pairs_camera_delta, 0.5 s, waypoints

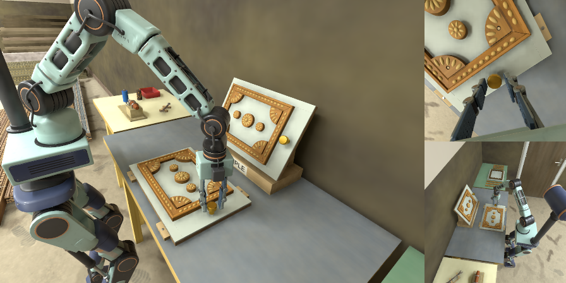R 1 194 702, -3 87 50, 97 -10 23, 42. Base. Camera 558, 4 -87 -49

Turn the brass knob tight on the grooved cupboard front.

position x=+0 y=+1 z=+0 rotation rx=+2.1 ry=-53.1 rz=-30.1 | base forward=+0 left=+0 turn_left=+0.0
